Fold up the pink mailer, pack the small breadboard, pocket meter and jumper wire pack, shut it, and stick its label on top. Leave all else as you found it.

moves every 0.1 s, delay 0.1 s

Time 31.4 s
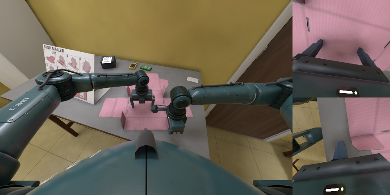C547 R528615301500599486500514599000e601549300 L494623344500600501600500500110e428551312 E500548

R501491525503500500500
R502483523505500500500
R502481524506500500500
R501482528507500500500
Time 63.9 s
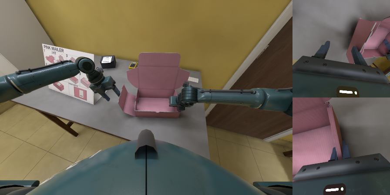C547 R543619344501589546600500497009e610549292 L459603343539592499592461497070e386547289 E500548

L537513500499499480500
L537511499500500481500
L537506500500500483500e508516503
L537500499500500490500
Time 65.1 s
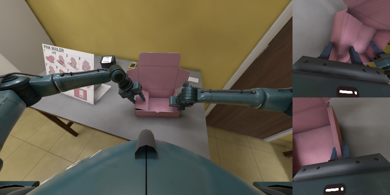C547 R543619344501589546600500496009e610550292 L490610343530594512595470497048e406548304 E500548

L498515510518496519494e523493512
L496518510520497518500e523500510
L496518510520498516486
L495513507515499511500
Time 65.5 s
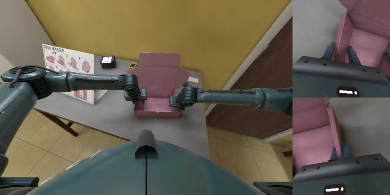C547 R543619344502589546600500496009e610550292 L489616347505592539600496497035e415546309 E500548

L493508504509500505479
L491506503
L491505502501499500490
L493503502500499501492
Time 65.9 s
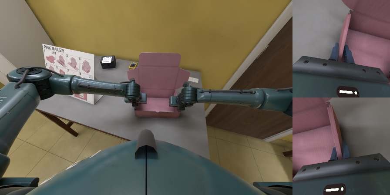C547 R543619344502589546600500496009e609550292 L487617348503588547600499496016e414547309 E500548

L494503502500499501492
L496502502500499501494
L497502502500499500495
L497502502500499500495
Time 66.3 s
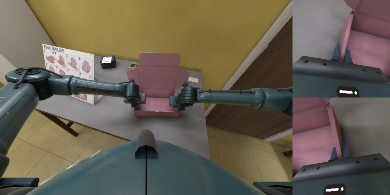C547 R543619344502589546600500496009e609550292 L486617348502588547600500495009e414547308 E500548

hold
hold
L495500502502498504510
L493499502503498508513
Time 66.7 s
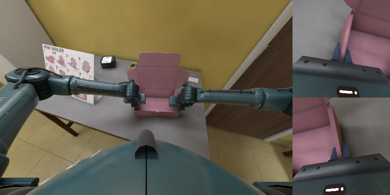C547 R543619344501589546600501496009e609550292 L486617348501588547600501496013e414547308 E500548

L492498502504499510500
L493497501504500509500
L495499501503500506500
L496504502
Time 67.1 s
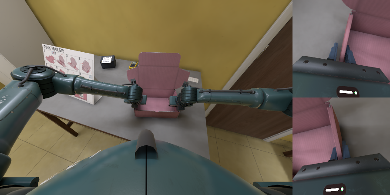C548 R543619344501589547600501496009e609550292 L484617348491585552599513496022e418546310 E500548

L497509502500499502500
L496512501e504502501
L496515500
L496518500
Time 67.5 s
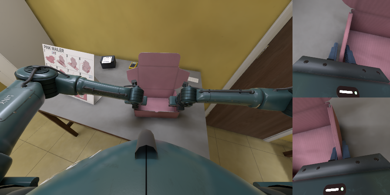C547 R543619344501589546600501496009e609550292 L484619348491585553599513496022e419546310 E500548

L496521500
L496524500
L495523501
L495522501
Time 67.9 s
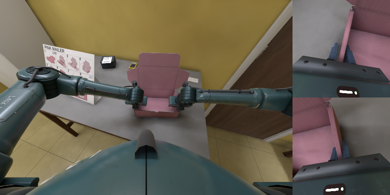C547 R543620345502589546600501495009e609550293 L484620348491586551599513496022e419547311 E500548

hold
hold
R501501501501499499517 L499510501500499494504
R500499500 L503501500497499487500
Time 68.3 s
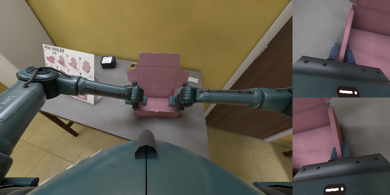C547 R543619344502589546600500495010e609550293 L484620348494588548599510496025e418547310 E500548

L502499501499499489500
R500497500 L500496502
R500485497497500500500 L500484497498500499500
R500469494493500501515 L500467492494500500508e494479500
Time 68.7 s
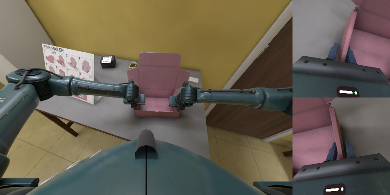C548 R543617343502589545600500496026e610548292 L485617346501590544600500497026e413547308 E500548

R501455492490500501500 L496451486490502500500e492469499
R506451492489501500540 L490447481488504501505e483468495
R524463500492503499540 L473459474490511501500
R543480509497506499540 L457476468493518501500
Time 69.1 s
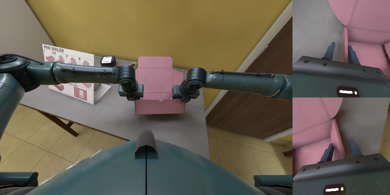C548 R546599341501594533600500495061e613539290 L480599339503595531599500490040e406535305 E500548

R556494514500508499540 L446488465496522501500
R575502520501512495512 L437492465496522502500
R507501503500502499497 L506502505500497499500e507502505
hold
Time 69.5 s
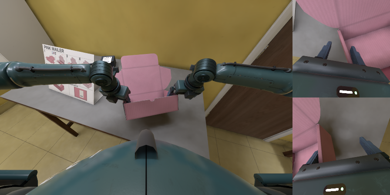C547 R543595339490594532599509505110e616539287 L471595331507596529596501472052e395534298 E500548

L520504514501493497500
R523501509 L520505514501493497500
hold
L497499499
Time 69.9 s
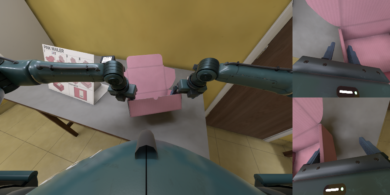C548 R546596341492595532600508501108e615539286 L476596334505595529598501480040e399535301 E500548

R502500500501503498500
hold
R504501502
R503501502
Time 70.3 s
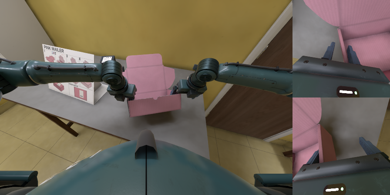C548 R546596341493594532600507500108e616539286 L476596334506595530598500479040e399535301 E500548

hold
R504504502 L497503499
R505506502 L497506499
R505512500502502499500 L497511498501501499500
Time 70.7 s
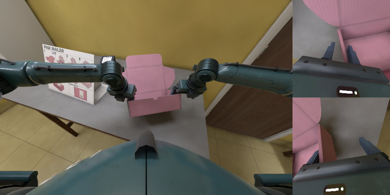C548 R546597341493594532600507500109e616539287 L476597334507595530598500478040e399536301 E500548

R505518499504502499500 L498516497504501500500e497505499
R506521496506502499500 L498520494506500500500
R506521494508502499500 L499520492507500501500
R506518491511502499500 L499516488509500501500
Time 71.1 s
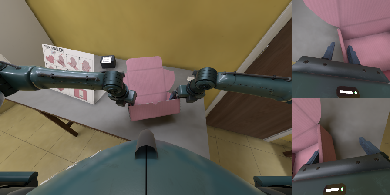C548 R547603339492592539600508500109e618543284 L476604332506593537598502479040e400538301 E500548

R507517488513502500500 L500512485512501502500
R509518488514504500500 L502512489514502502500
R511519491514506500500e508512485 L504512496514503502500
R512518495514507500500 L505512504513505502500
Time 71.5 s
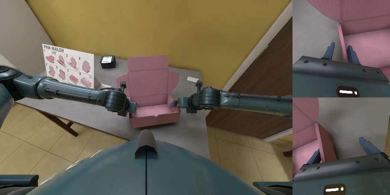C548 R548610334492582556599510500109e622548277 L478608329504584554597509478040e402544303 E500548

R512516499512507500500 L506510509512506502500
R511512504507508499500 L505507517508506501500
R512507508502509499500 L505504523503507500500
R511504511500509499500 L505502527500507500500e497493500
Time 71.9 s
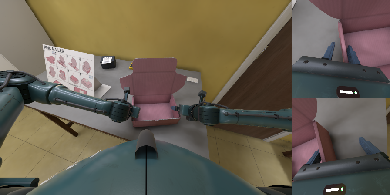C547 R552614335496575566599512493108e622552275 L481612335508577563595513472040e405547304 E500548

R511503511500508498500 L505500527500507500500e499491501
R510503511500508498500 L505500526500507500500e500493501
R510503510500508499500 L505500525500507500500e501495501
R509503509499507499500 L504501521500506500500e501496501
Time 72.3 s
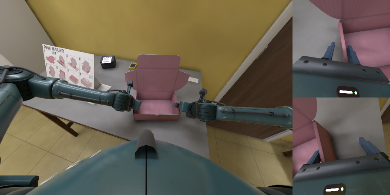C548 R554614338502575566598512484108e621552277 L484611346513577562592514463040e406543305 E500548

R508503508499506498500 L503500517500505500500
R506503505 L500500511
hold
R505503501
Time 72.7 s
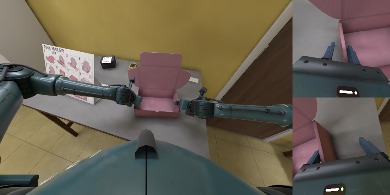C548 R555614340504575566597512480108e620552278 L485611351516577561590514460040e407542305 E500548

hold
hold
R501504501 L500502500500500500507
R497504502 L501502500500500500514
R493504502 L504502500
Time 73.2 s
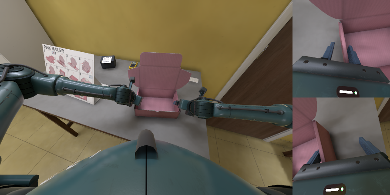C548 R555614341506575566597511479107e619553279 L485612351515577562591514460051e407543305 E500548

R491503501500501500500 L505501500
R494502500
R497499500 L501499500
R499489499e500492502 L500489498
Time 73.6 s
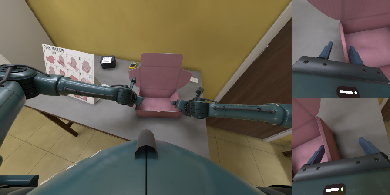C548 R552615341506575566597511478107e618554281 L486612350516577561590514460054e408543306 E500548

R499478497499500500500 L499478497499500499500
R499468494496499499500 L498468494496496498500
R499465492493497498500 L497464492493492498500
R499466492491496497500e502489500 L498466492492489497500e500478500
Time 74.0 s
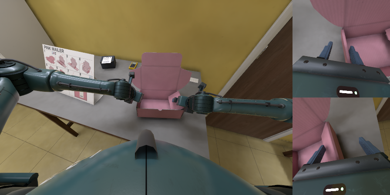C548 R552604339506578562598509480107e619548281 L486600348514580558593510464054e406537305 E500548

R499473492490497498500e499482504 L498473492491488497500
R499485495493498499500e499484504 L499484495493492498500
R499494499497499499500 L499494498497497499500
L500501500
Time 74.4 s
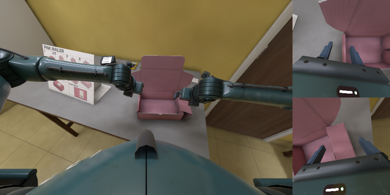C548 R552596337506584554598504483107e619543282 L485593346510585552597504474054e406532305 E500548

R500500500
hold
L500500500
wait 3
L500500499
hold
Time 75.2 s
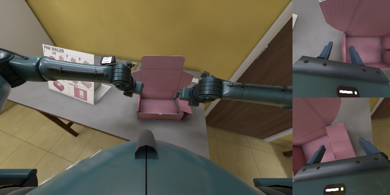C548 R551596337506584554598504482107e619543282 L485593346511585552596504474054e406532305 E500548

hold
hold
R511494500497498503468 L504506496498493499476
R522490499492496506500 L508514492496486498500
R526496499484493511500 L511521490495484498500
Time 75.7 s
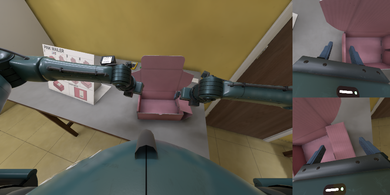C548 R555594336503585552599506484099e623541276 L486595345508585551598503480044e410534307 E500548

R522505498478490515500 L510525493495486499500
R519509498476488518500 L506528497497491499500
R517510498476488520494 L503529501498495499500
R511516497479489521500 L501526503e505513501
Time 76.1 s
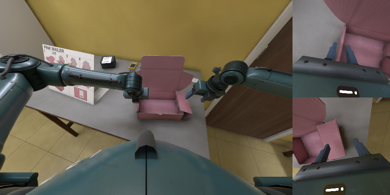C548 R564596336478595523597524494071e627540268 L489605342501588547600500497030e416541309 E500548

R505521498484491522500 L501523503e505509501
R500523499491494519500 L500519503
R495521500497498515500 L500515502500500500470
R483516499500499514500 L499509502
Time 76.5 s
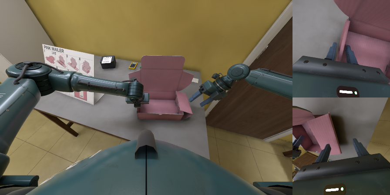C548 R566604336451587502587549497071e627545269 L490614344501588547600500498029e417545309 E500548

R476511500501500513500
R482505500501500508500 L500500500
R491501500500500504500
R487497500500500504500
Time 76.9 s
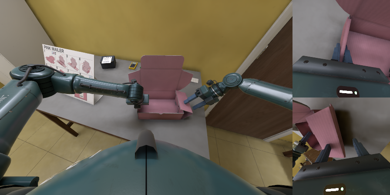C548 R559608336438579502579562497071e626548269 L490616344501588547600500498009e417545309 E500548

R476495501500500506496
R471494501500500502500e494499512
R472496501500500496492
R476499502501501490500
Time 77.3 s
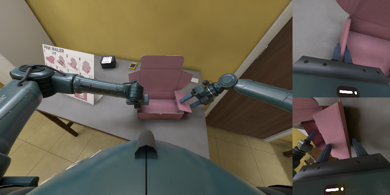C548 R549607336435576502576565497063e624548274 L489616344501588547600500498009e417545309 E500548

R480503502502501486495
R488506503504502481500
R495508504507504478495
R500509506510505478500
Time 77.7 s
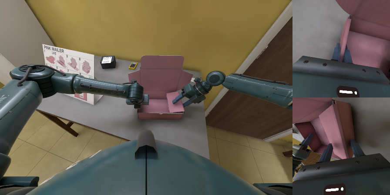C548 R542608337454589506589546498053e619546282 L489616344501588547600500499009e417545309 E500548

R501510507512505478495
R502512508514504479500e487496517
R503514509517504481494e486499516
R504517510518503483500
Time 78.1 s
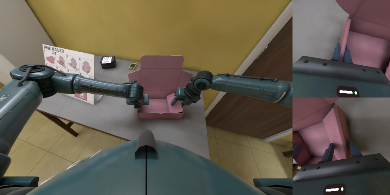C548 R543612340484595525598517497043e614544288 L489616344501588547600500499009e417545310 E500548

R504517510518502485486
R505512506513501490500
R505505502508500496481
R507503500
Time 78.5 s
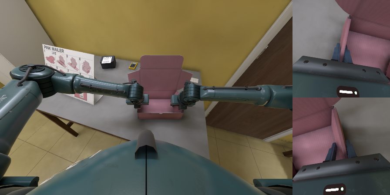C548 R545617343502589545600500496025e611547291 L489616344500588547600500499009e417545310 E500548

R507503499501500500490
R505502499500500500493
R504502500500501500494
R502502500500501499495
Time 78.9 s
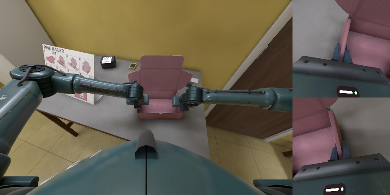C548 R547617342500588547600501498009e613547289 L489616344501588547600500498009e417545310 E500548

hold
hold
R504500501501502496510
R507499501502502492512
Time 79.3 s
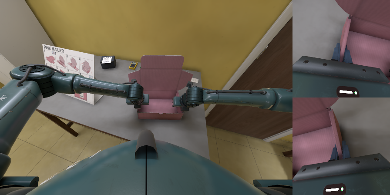C548 R547617342500588547600501498009e613547289 L490616344501588547600500498009e417545310 E500548

R508497501504501489500
R507497500504500490500
R505500500502501493500
R503504500
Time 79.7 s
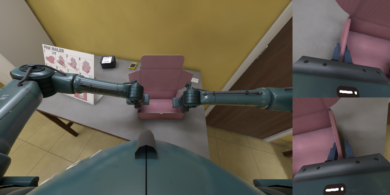C548 R549617342511585551599488497021e610547291 L490616344502588547600499498009e418545310 E500548

R503509500
R503512500
R504515500
R504516499e498504501
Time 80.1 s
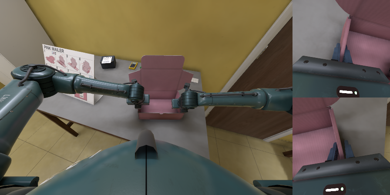C547 R549619343513585552599487497021e610548292 L490616344501588547600500499009e418545310 E500548

R504520499e497505502
R504522499
R504521500500500499500
hold
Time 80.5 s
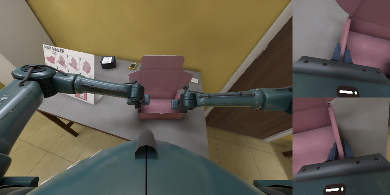C547 R549620343513585550599487497021e609548293 L490616344500588547600500499009e418546311 E500548

hold
hold
R502512501501501503505 L499500502500501500510
R498504502500501507509 L499500502500501500521
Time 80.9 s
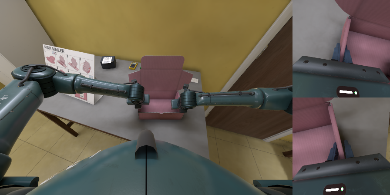C547 R549620343512586549599487497021e610548293 L490616344501588547600500499009e418546310 E500548

R496496503501501509500
R494489504501500509500
R495490501500500506500
R497494500501500503500
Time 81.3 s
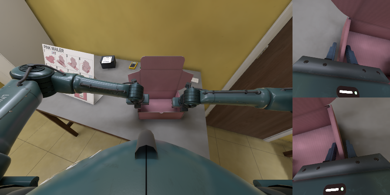C548 R547617343502589546600499497030e612547290 L490615344501588547600500498030e417545309 E500548

hold
hold
R500485497496499500500 L500486494496499500500
R501468493492498500529 L499469488492499500509
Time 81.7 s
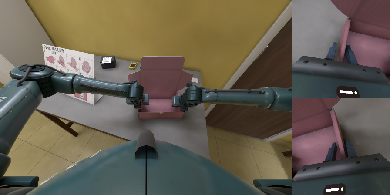C548 R546617342501588547600500497030e613546289 L490615344501589546600500498030e417544310 E500548

R504454491489498500500e505473497 L494456481489501500500
R510453492488499500540e508473494 L485455475487504501500
R527466501492502500540 L470467469490511501500
R545484510497505500540 L457484466494517501500e447486472
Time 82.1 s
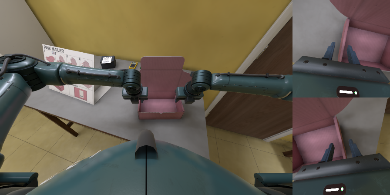C548 R549599340500594534600500499055e617536286 L486598335502595532600500495039e408535306 E500548

R556496515500506499540 L449494464496520501500
R558499516501506499540 L450496466497521501500
R557501516501507499532 L458497471497518501500
R557501517502507499500 L469498479498513500500
